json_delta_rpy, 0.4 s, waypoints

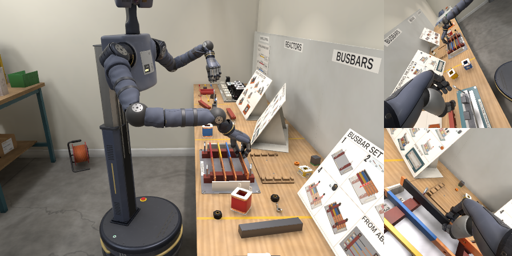R 641 -224 920, 2 5 -100, 87 49 4, 1, tips 15 40 124, 20 56 126, 3 54 125, -13 51 122, -28 52 109. L 371 370 1122, 0 0 -100, -54 84 0, 24, tips 15 -27 124, 21 -66 125, 4 -66 125, -12 -67 121, -28 -69 109. Base. Camera 765 -1333 1464, -27 89 -36, 96 29 -1

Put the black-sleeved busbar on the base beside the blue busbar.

{"right": {"position": {"x": 0.2, "y": 1.0, "z": -0.1}, "rotation": {"roll": -0.6, "pitch": -0.3, "yaw": -1.0}, "grip": 0.00, "thumb": {"thumb_x": 0.0, "thumb_y": 21.0, "thumb_z": -8.9}, "index": {"index_x": -0.5, "index_y": -15.7, "index_z": -6.8}, "middle": {"middle_x": 0.5, "middle_y": -3.5, "middle_z": -1.8}, "ring": {"ring_x": 0.6, "ring_y": -3.1, "ring_z": -1.4}, "little": {"little_x": 0.1, "little_y": 0.0, "little_z": 0.0}}, "left": {"position": {"x": -0.8, "y": 0.2, "z": 0.2}, "thumb": {"thumb_x": 0.0, "thumb_y": -0.2, "thumb_z": 0.0}, "index": {"index_x": 0.0, "index_y": 0.1, "index_z": 0.0}, "ring": {"ring_x": 0.3, "ring_y": -0.8, "ring_z": 0.6}, "little": {"little_x": 0.0, "little_y": -0.2, "little_z": 0.0}}}
